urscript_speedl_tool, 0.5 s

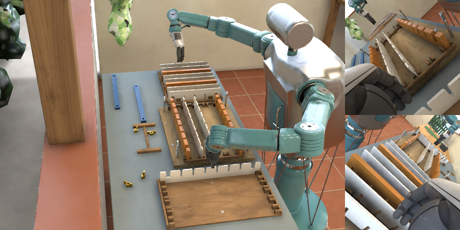R 55 1038 2055, 0 100 0, 17 0 -99, 19, tips 15 30 124, 23 63 125, 6 64 126. L 167 1043 1222, 0 100 0, 17 0 -98, 19, tips 15 -29 125, 24 -64 125, 7 -64 125. Base. Camera 1933, 1 56 83, 100 -2 0

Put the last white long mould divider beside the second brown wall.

speedl(in_tool([0.000, 0.000, 0.000, 0.00, 0.00, 0.00]), a=5) # right
rq_move(204) # right
set_thumb([0.000, 0.000, 0.000]) # right
set_index([0.000, 0.000, 0.000]) # right
set_middle([0.000, 0.000, 0.000]) # right
speedl(in_tool([-0.001, 0.001, 0.072, 0.00, 0.00, 0.00]), a=5) # left
rq_move(238) # left
set_thumb([0.000, -0.016, 0.000]) # left
set_index([0.000, 0.013, 0.000]) # left
set_middle([0.000, 0.012, 0.000]) # left
set_base([0.000, 0.000, 0.000])
